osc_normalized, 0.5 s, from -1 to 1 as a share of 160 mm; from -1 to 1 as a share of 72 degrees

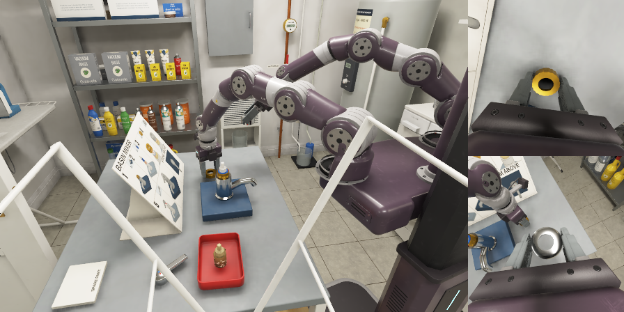R 554 250 227, 31 58 -75, 88 -47 0, 54. L 521 431 24, 0 0 -100, 11 -99 0, 49. Base. Camera -393 651 643, 81 -29 -50, -35 -94 -3

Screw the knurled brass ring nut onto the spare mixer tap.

[-0.002, 0.000, 0.001, 0.000, 0.000, 0.000, 0.05, -0.290, -0.005, 0.497, -0.001, -0.002, 0.079, 0.18, 0.000, 0.000, 0.000]
